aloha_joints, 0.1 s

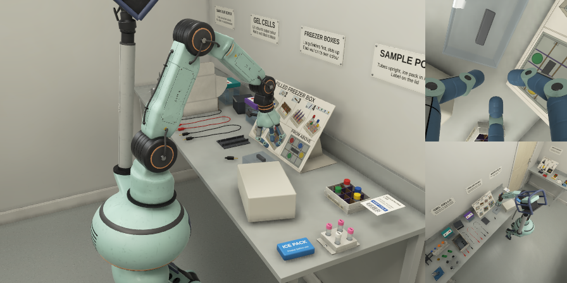R joints -11 12 112 -4 35 17, 460 89 136, 21 3 -98, 98 -5 21, 32, tips 0 -24 146, 21 12 147, -21 12 146. Torso joints 259. Base. Camera -263 -1127 813, 33 84 -43, 93 -38 -4
[-0.196, 0.211, 1.962, -0.073, 0.610, 0.289, 0.22, 0.000, -0.024, 0.146, 0.021, 0.012, 0.147, -0.021, 0.012, 0.146, 0.259, 0.000, 0.000, 0.000]

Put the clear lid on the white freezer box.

[-0.259, 0.299, 1.901, -0.063, 0.699, 0.274, 0.23, 0.000, -0.025, 0.147, 0.021, 0.012, 0.147, -0.020, 0.011, 0.146, 0.259, 0.000, 0.000, 0.000]
